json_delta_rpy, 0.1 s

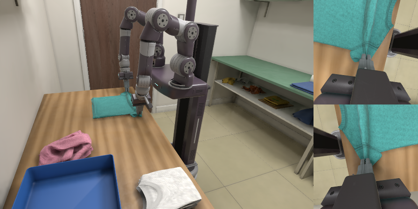R 270 -177 808, 0 35 -94, 100 1 0, 3. L 274 138 807, 0 -34 -94, -100 0 0, 3. Base. Camera 537 1023 1326, -34 -82 -45, -93 36 5

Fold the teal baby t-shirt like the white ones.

{"right": {"position": {"x": -0.3, "y": 2.1, "z": 4.8}, "rotation": {"roll": -0.7, "pitch": 0.3, "yaw": 0.0}, "grip": 0.00}, "left": {"grip": 0.00}}
